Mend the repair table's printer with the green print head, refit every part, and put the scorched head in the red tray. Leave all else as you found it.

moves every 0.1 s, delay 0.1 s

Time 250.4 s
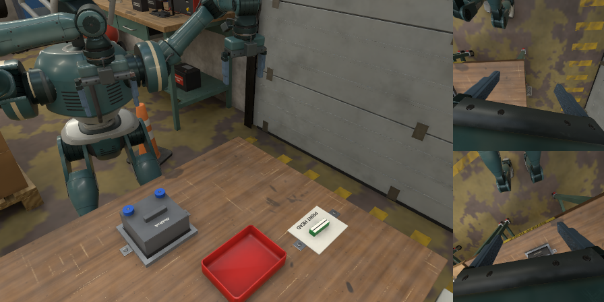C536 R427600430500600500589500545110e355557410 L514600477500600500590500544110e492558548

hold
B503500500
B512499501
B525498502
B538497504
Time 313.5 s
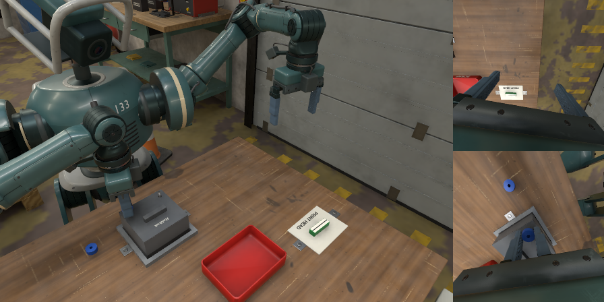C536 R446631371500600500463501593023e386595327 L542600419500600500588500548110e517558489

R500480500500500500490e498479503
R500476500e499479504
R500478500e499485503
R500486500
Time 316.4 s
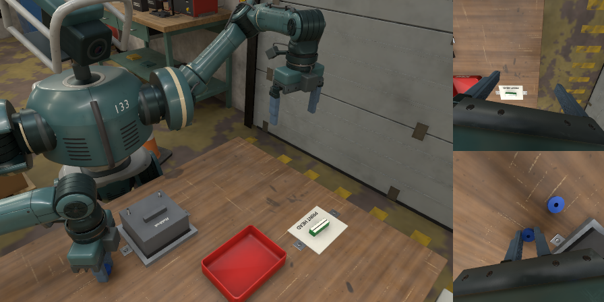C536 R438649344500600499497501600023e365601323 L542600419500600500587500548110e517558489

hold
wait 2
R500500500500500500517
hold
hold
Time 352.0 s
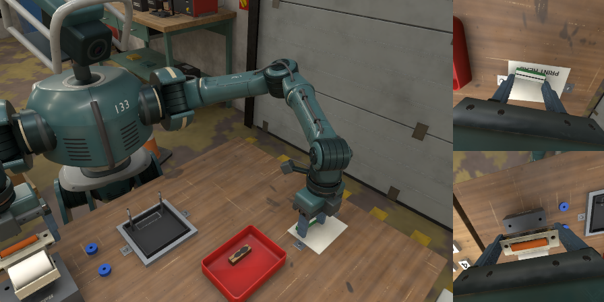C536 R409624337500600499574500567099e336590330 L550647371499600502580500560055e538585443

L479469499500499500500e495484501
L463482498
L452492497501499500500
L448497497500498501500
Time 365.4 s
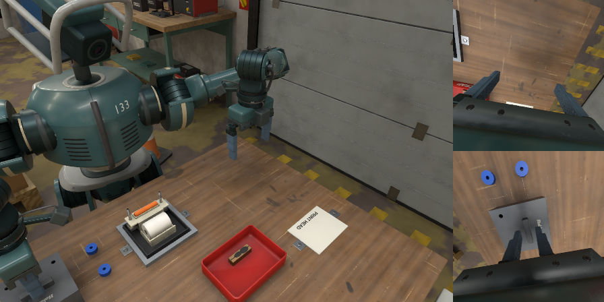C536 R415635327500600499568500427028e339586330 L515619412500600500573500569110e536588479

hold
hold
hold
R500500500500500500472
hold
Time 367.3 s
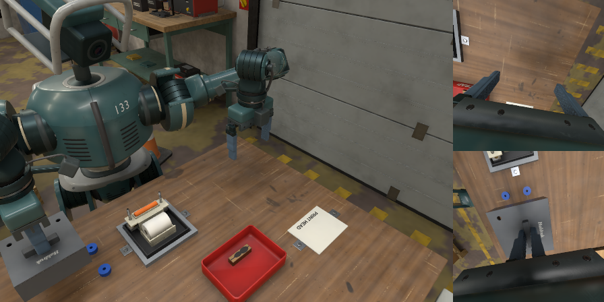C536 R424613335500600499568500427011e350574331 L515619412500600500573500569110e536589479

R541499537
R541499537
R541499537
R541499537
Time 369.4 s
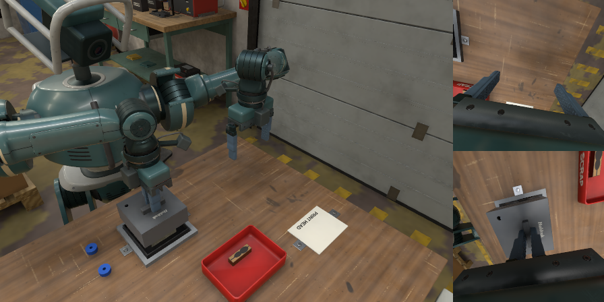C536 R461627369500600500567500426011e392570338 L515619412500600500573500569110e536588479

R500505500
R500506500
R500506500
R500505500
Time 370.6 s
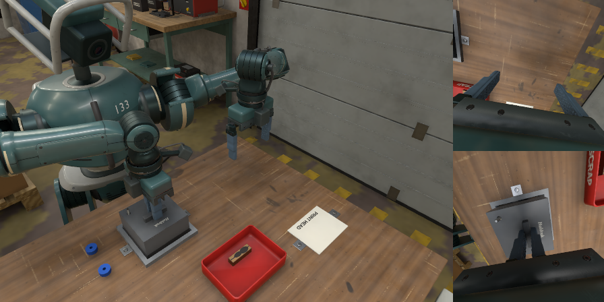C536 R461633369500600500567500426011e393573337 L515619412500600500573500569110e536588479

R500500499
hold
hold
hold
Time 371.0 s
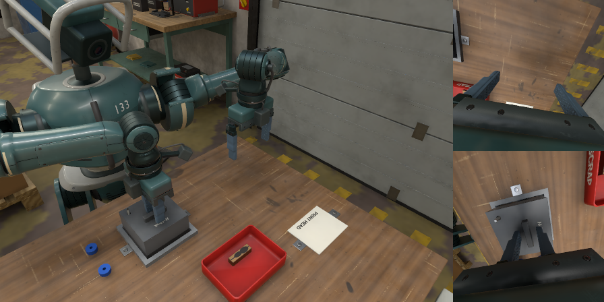C536 R461633369500600500567500426034e393573336 L515619412500600500573500569110e536588479

hold
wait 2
R495487495500491500506
R489477488500479500500
R482481480500464500500
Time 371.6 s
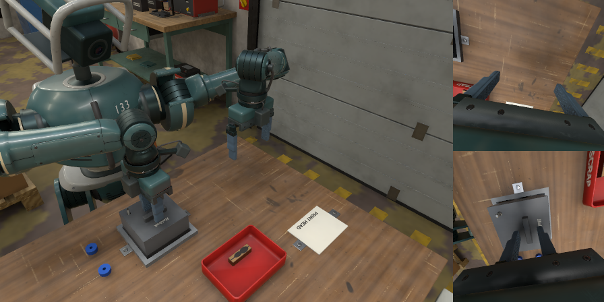C536 R460630368500600501573500432039e392573336 L515619412500600500573500569110e536588479

R477493475500451500500e474511486
R474499472500445500500e471515485
R474500471499444500500e470516486
R474502472499444500500e472518488
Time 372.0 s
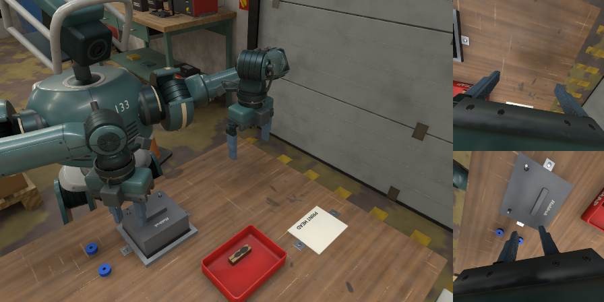C536 R449626355500600500600500505040e378578329 L515619412500600500573500569110e536588479

R476503474500444500500e474518490
R479507477500444501500e477518492
R483512481499444500500e481517494
R488522487499443500500
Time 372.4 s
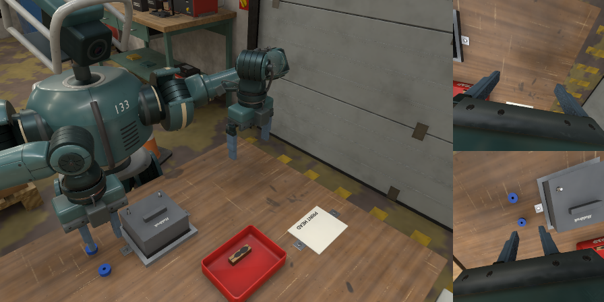C536 R440629346500600500565500576040e367586326 L515619412500600500573500569110e536589479

R493529493500445500500
R498532497500456501500
R500528499500469500500
R500517500500484500500
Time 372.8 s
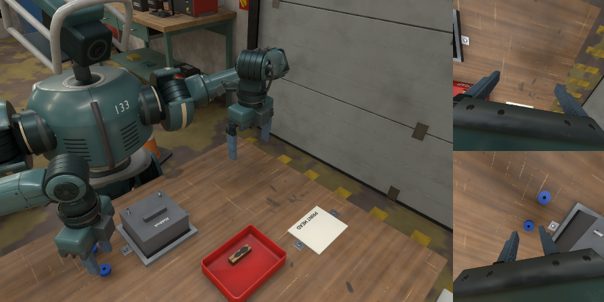C536 R438641344500600500506500600040e365595324 L515619412500600500573500569110e536589479

R500506500500495500500
hold
R500500501500500500500
R500501500
R500506501
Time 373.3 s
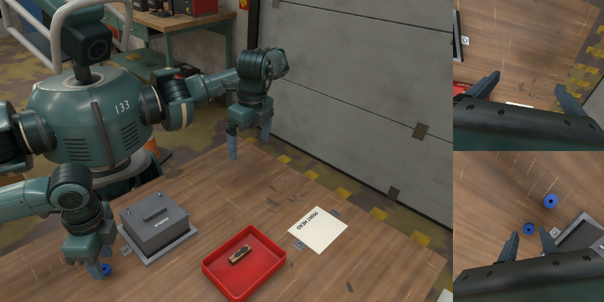C536 R438643344500600500501500600040e365596324 L515619412500600500573500569110e536589479

R500512501500500500496
R499514501
R500513500
R500508500
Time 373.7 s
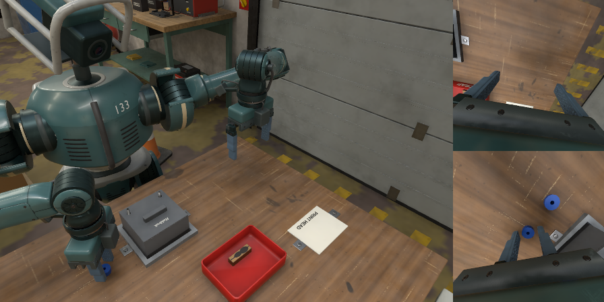C536 R438647344500600500501500600036e365599323 L515619412500600500573500569110e536589479

hold
hold
R500500500500500500478
hold
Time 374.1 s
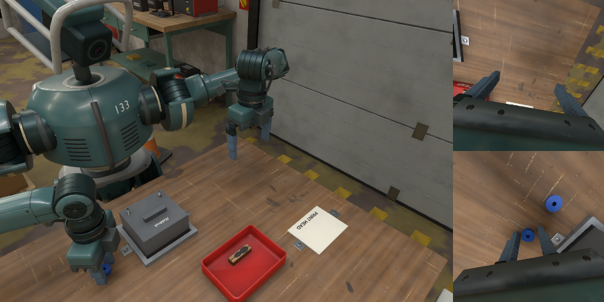C536 R438649344500600500501500600036e365599323 L515619412500600500573500569110e536589479

R500500499
hold
hold
hold
R500478500
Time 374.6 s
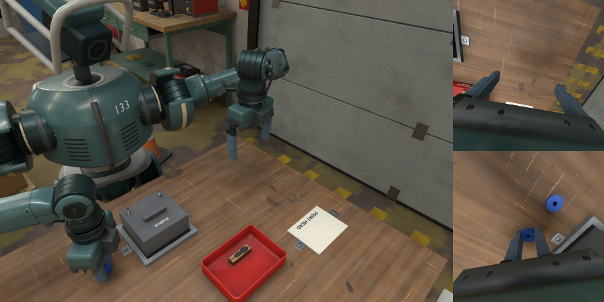C536 R438649344500600500501500600023e365599323 L515619412500600500573500569110e536589479

R500456500e502476503
R501446502e503471504
R501449504e506473505
R504457512500496500500e510478505
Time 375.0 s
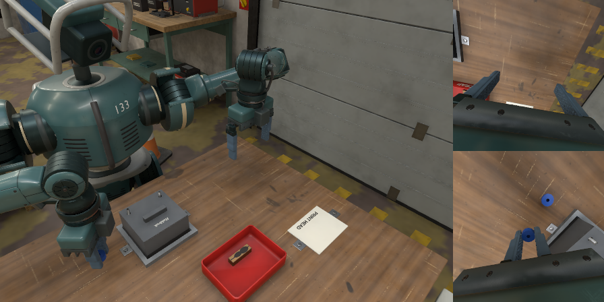C536 R438632344500600500501500600023e366589325 L515619412500600500573500569110e536588479

R507466521500492500500e515481506
R509478530500487500500
R510488536500483500500
R511495540500482500500
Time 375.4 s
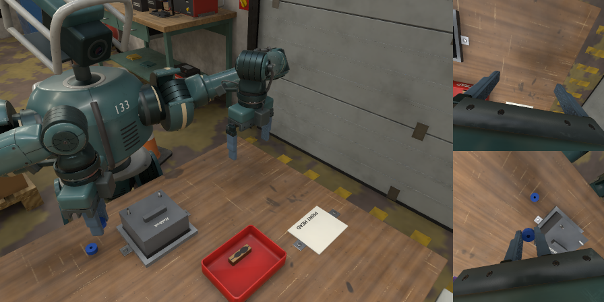C536 R441619354500600500487500599023e374583327 L515619412500600500573500569110e536589479

R512498540500483500500
R510504533500486500500
R507509522500490500500
R503508510
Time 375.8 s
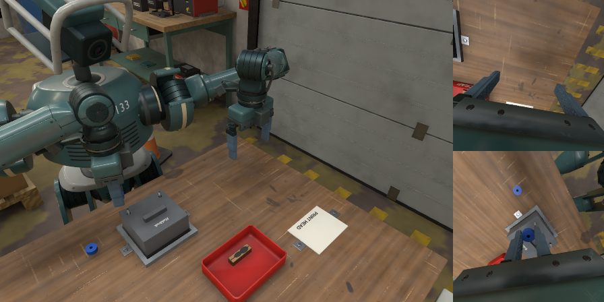C536 R445619369500600499465501594023e384582330 L515619412500600500573500569110e536589479

R501503503
hold
hold
R500502500
R500504500
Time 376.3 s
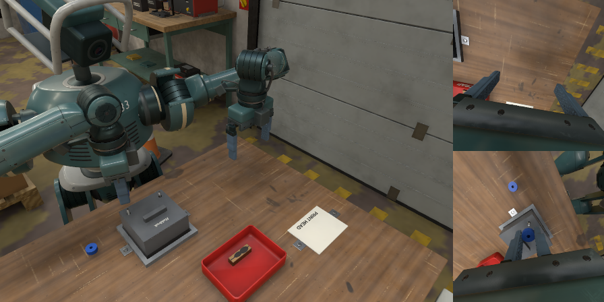C536 R446621371500600499463501593023e384582330 L515619412500600500573500569110e536589479

R499505500
R499506501
R500506501
R500506500
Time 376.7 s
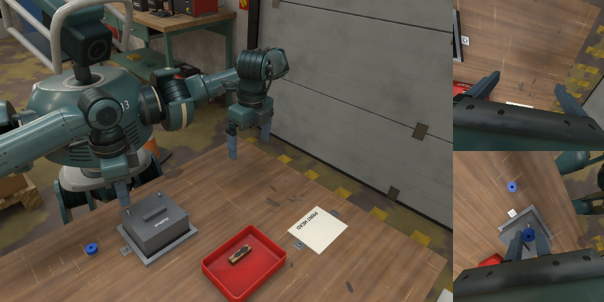C536 R445623371500600499463501593023e384583329 L515619412500600500573500569110e536589479

R500506500
R500506500
R500506500
R500506500
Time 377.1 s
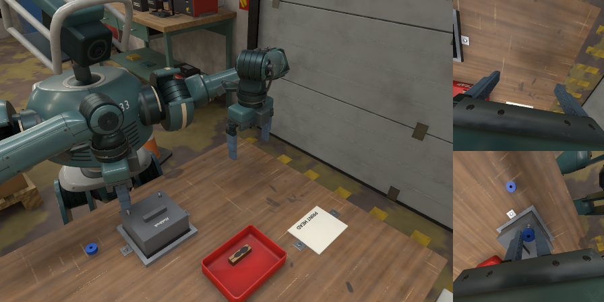C536 R446625371500600499463501593023e384585329 L515619412500600500573500569110e536589479

R500506500e498500499
R500506500
R500505500
R500506500
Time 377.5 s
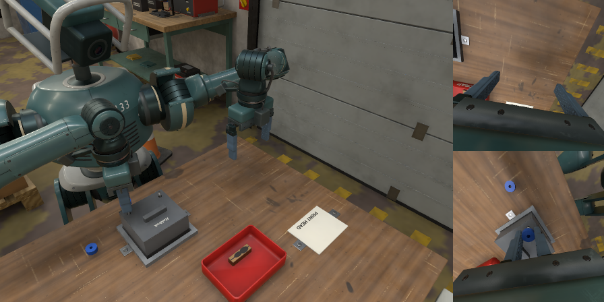C536 R446628371500600499463501593023e384585329 L515619412500600500573500569110e536588479

R500506500
R500506500
R500506500
R499507500
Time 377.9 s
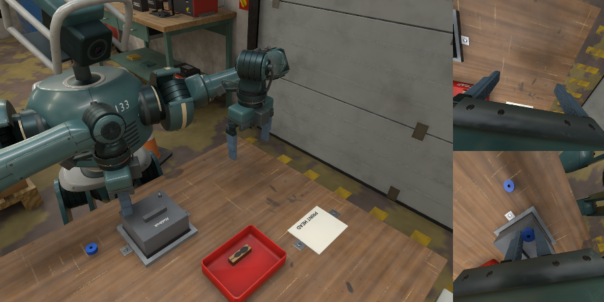C536 R446631371500600499463501593023e384587328 L515619412500600500573500569110e536588479

R500505500
R500503500
hold
hold
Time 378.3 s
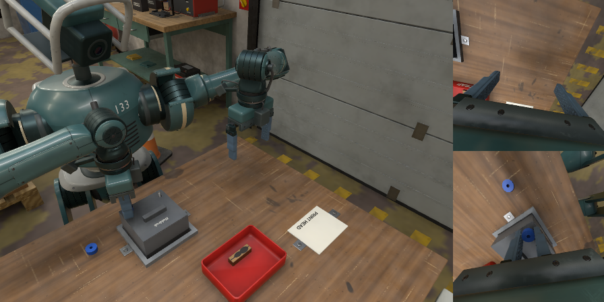C536 R446632371500600499463501593023e384588328 L515619412500600500573500569110e536588479

hold
R500502500
R500503500
R500500500
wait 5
R499500500500524500504
R499501500500549500500
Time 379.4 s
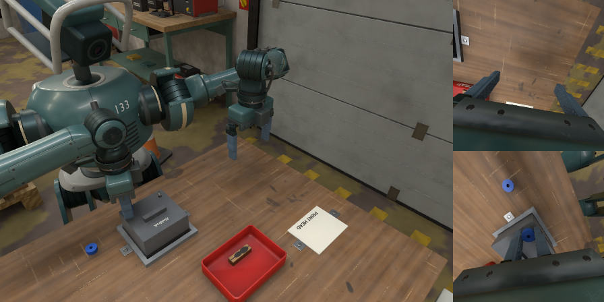C536 R446632371500600500466500594023e384587328 L515619412500600500573500569110e536588479

R499501500500560500500e496486503
R499501500500561500500
R499501500500561500500
R499501500500561500500e497485504
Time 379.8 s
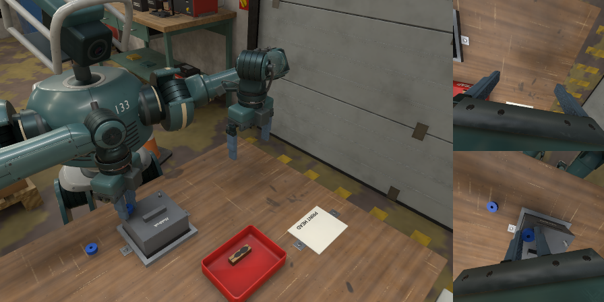C536 R446632371500600499539500592023e383583329 L515619412500600500573500569110e536589479

R499501500500562500500
R500501500501562500500
R500501500501562500500e496484506
R500501500500561500500
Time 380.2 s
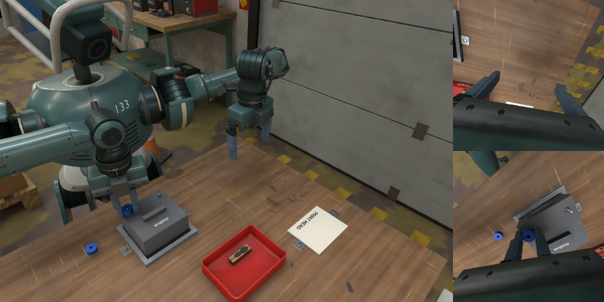C536 R446633371500600500599500517023e381575331 L515619412500600500573500569110e536588479

R500501500500561500500
R500501500501561500500e497483508
R500501500501561500500
R500501500500561500500
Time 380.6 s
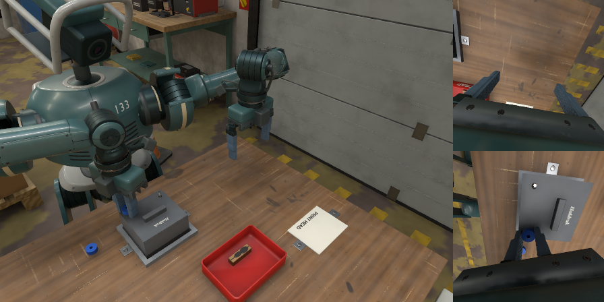C536 R445633371500600500575500434023e379568334 L515619412500600500573500569110e536588479

R500501500500561501500e498481511
R500501500501561500500
R500500500501561500500
R500500500501561500500e499479515
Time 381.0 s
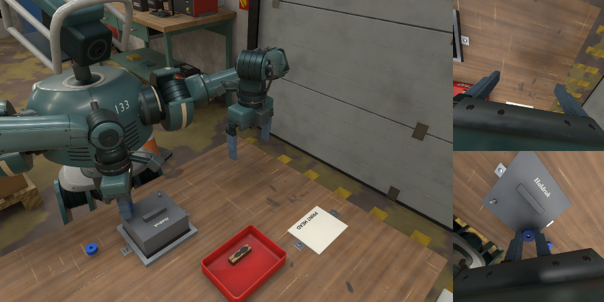C536 R445633371500600500508500400023e378562338 L515619412500600500573500569110e536589479

R501500500500561500500
R501500500500561500500
R500500500501561500500
R500500500501561500500e501479522
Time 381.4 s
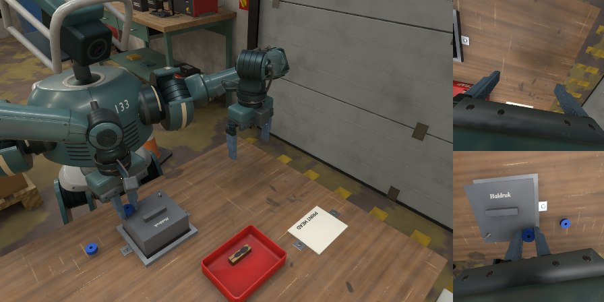C536 R446633371501600500421501439023e378552346 L515619412500600500573500569110e536588479

R500500500500561500500
R500500500500561500500
R500500500500561500500
R500500500500557500500
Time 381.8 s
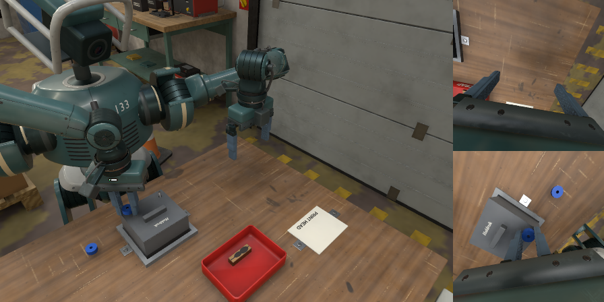C536 R446633370501600499403501523023e379543357 L515619412500600500573500569110e536588479

R500500500500537500500
hold
hold
R500500500500500500500
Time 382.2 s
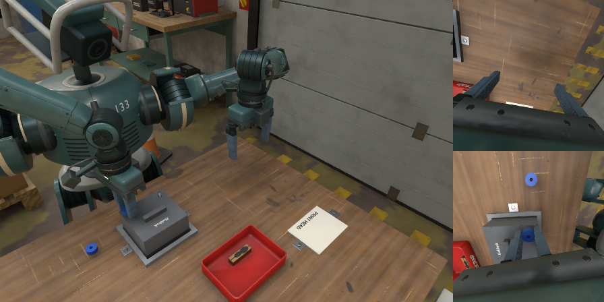C536 R446633370501600499422501562023e380540362 L515619412500600500573500569110e536588479

hold
R500500500501496500510
R500500500500475500500
R500501500500453500500
R500501500500442500500
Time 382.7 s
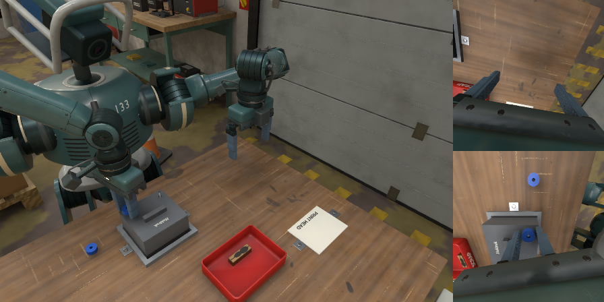C536 R446633371501600499409501542033e379543356 L515619412500600500573500569110e536588479

R500500499500440500500e497519476
R500500500499439500500
R500500500499438500500
R500500500500439500500
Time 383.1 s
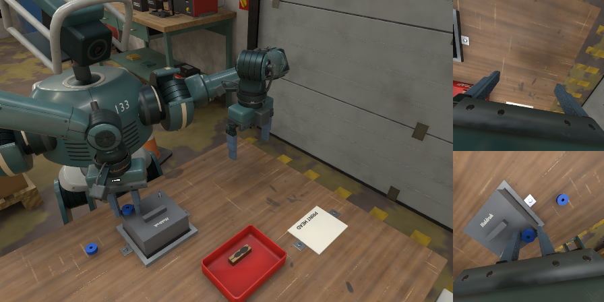C536 R446633371501600500410500457033e378552346 L515619412500600500573500569110e536589479

R500500499500439500500
R500500500500439499500e500520484
R500500500500439499500
R499500501499439500500
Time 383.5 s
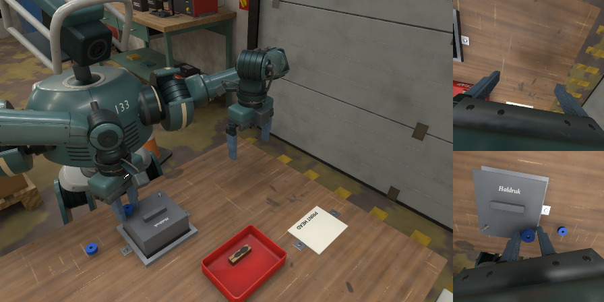C536 R446633371501600501476501403033e378561339 L515619412500600500573500569110e536589479

R499501500499439500500
R500501500500439500500e503517490
R500500500500439500500
R500500500500440500500
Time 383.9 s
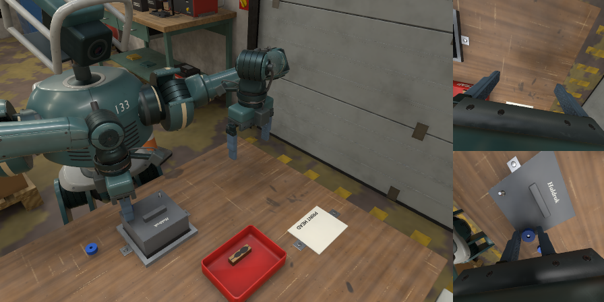C536 R445633371500600500560500420033e379569334 L515619412500600500573500569110e536588479

R500500500500439500500
R500500500499439500500e504515494
R500500500499439500500
R500500500500439500500
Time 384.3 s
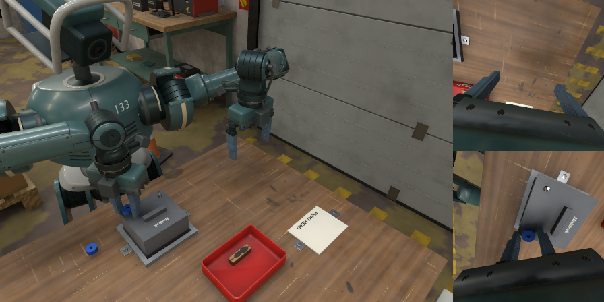C536 R445633371500600500600500496033e381576331 L515619412500600500573500569110e536588479

R500500500500439500500e504516495
R500500500500439500500
R500501501499438500500e504512497
R500501500499439500500
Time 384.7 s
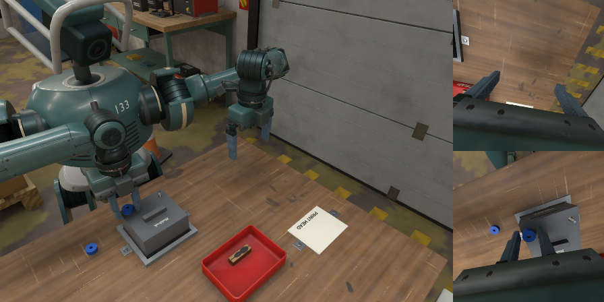C536 R446633371500600500566500575033e382582329 L515619412500600500573500569110e536588479

R500500500500439500500
R500500500500439501500
R500500500500447500485e503509499
R500500500500488500500
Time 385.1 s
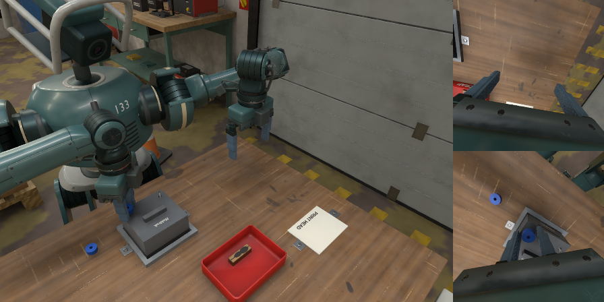C536 R445633371500600500495500600033e384587328 L515619412500600500573500569110e536588479

R500500500500533500500
R500500500500556500500
R500500500500561500500e497486503
R500500500500561500500
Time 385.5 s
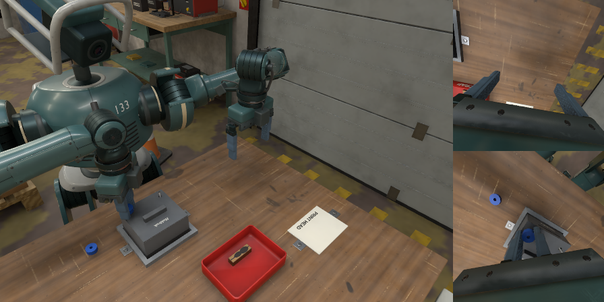C536 R445633371500600500528500596023e383584329 L515619412500600500573500569110e536588479

R500500500500562500500e496484504
R500500500500561500500
R500500499500561500500
R500500499500561500500e496484505
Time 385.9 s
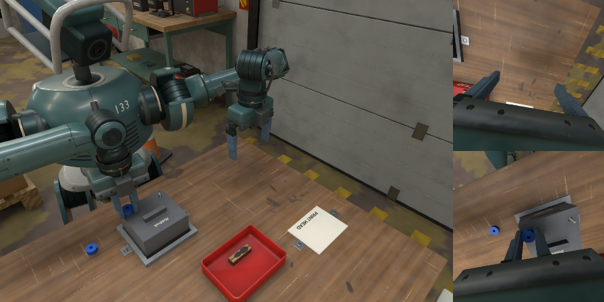C536 R446633371500600500587500549023e382579330 L515619412500600500573500569110e536589479

R500500500501562500500
R500500500501561500500e496482507
R500500500501561500500
R499500500500561500500
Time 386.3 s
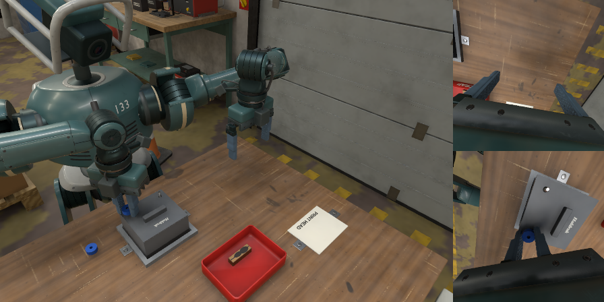C536 R446633371500600500588500453023e380571333 L515619412500600500573500569110e536588479

R499500500500562500500e497482510
R499500500501562500500
R499500500501561500500
R499500500501561501500e498480513
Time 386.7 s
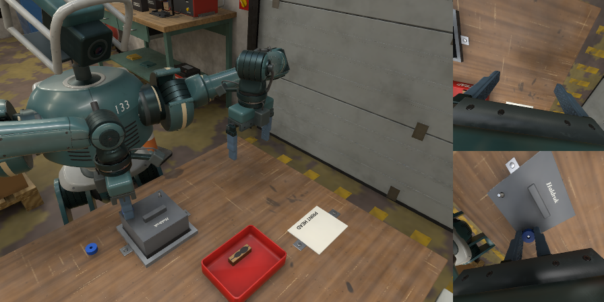C536 R446633371501600500518500402023e378564337 L515619412500600500573500569110e536589479

R500500500501561501500
R500500500500561500500
R500500500500561500500e500479517
R500500500501561500500
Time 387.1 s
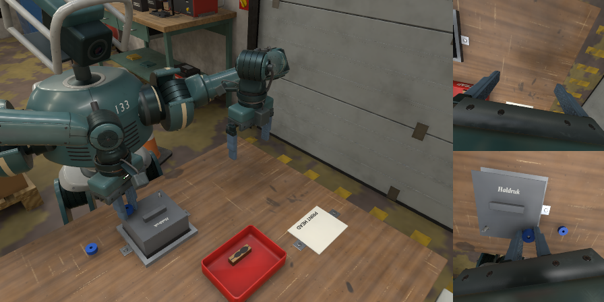C536 R446633370501600500436500424023e378555344 L515619412500600500573500569110e536588479

R500500501501561500500
R500500501501561500500e501478524
R500500501500561500500
R500500501500560500500
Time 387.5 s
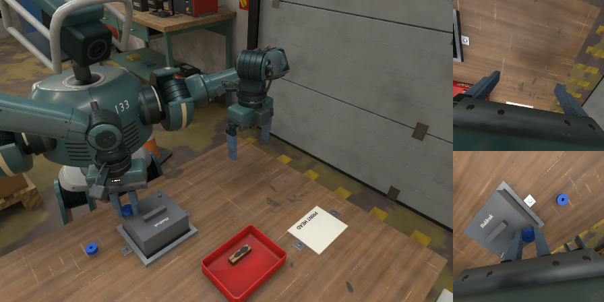C536 R445633370501600500400501502023e379546353 L515619412500600500573500569110e536589479

R500500501501556500500
R500500500500537500500
hold
R500500500500502500500
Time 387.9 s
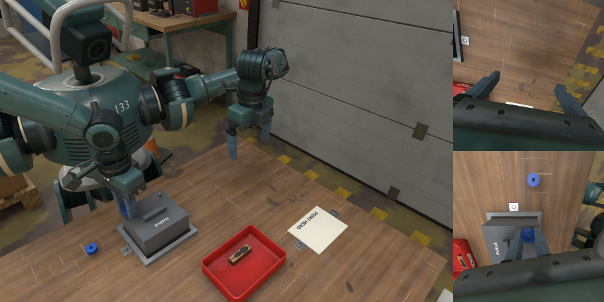C536 R445633370500600499422501562023e380541361 L515619412500600500573500569110e536588479

hold
R500500500500496500510
R500500500500475500500
R500500500500453500500
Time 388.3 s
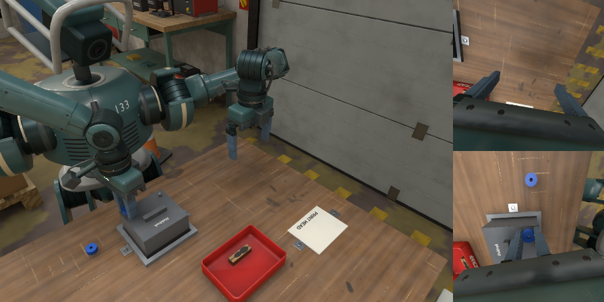C536 R445633370501600499419501558029e380542359 L515619412500600500573500569110e536588479

R500500500500441500500
R500500500499439500500
R500500500499439500500
R500500500500439500500e498520479
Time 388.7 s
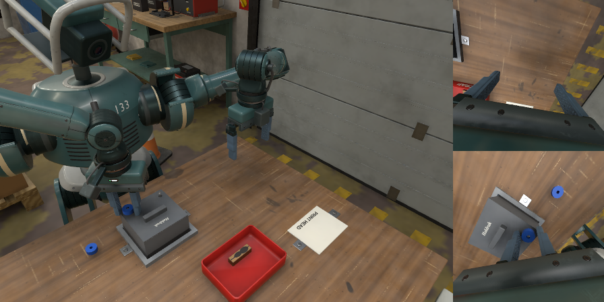C536 R446633371501600499403500478033e379551347 L515619412500600500573500569110e536588479

R500500499500440500500
R500500499500439500500
R500500500500439500500
R500500500500439499500e501519486
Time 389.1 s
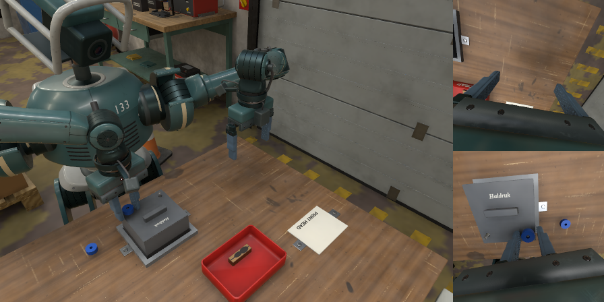C536 R445633371500600500446500416033e378558341 L515619412500600500573500569110e536589479

R500501500500439499500
R500501500499439500500
R500500500499439500500
R500500501500439500500e502516492
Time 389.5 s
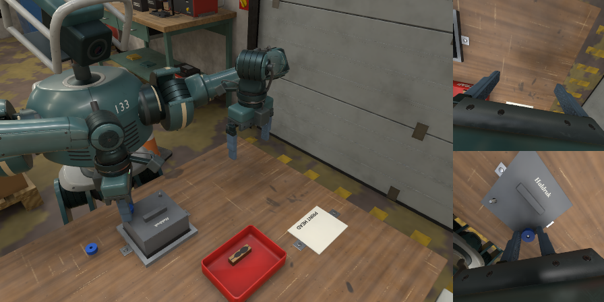C536 R446633371500600500541500409033e379568334 L515619412500600500573500569110e536588479

R499500501500439500500
R500500500500439500500
R500500500500439500500
R500500500500439500500e504514495
